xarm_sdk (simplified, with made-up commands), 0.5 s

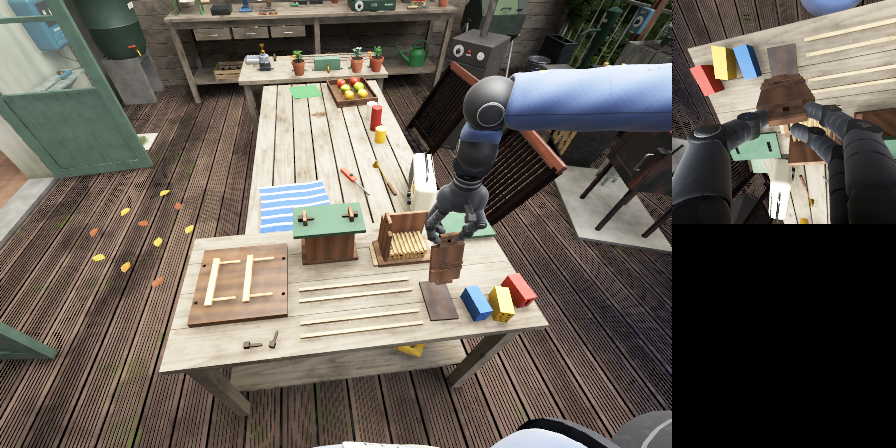R 611 -376 270, 1 -9 -100, 23 97 -9, 35, tips 0 -30 177, 15 35 179, -15 20 175. Base. Camera 135 -17 864, 68 -7 -73, -11 -99 0
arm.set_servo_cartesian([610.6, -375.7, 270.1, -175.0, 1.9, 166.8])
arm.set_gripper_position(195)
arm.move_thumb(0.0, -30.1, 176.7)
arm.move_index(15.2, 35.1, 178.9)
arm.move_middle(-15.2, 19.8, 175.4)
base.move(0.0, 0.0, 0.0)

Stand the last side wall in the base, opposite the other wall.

arm.set_servo_cartesian([670.1, -419.1, 265.1, -177.6, 8.9, 112.4])
arm.set_gripper_position(111)
arm.move_thumb(0.0, -19.1, 173.8)
arm.move_index(15.2, 17.1, 173.9)
arm.move_middle(-15.2, 20.2, 175.5)
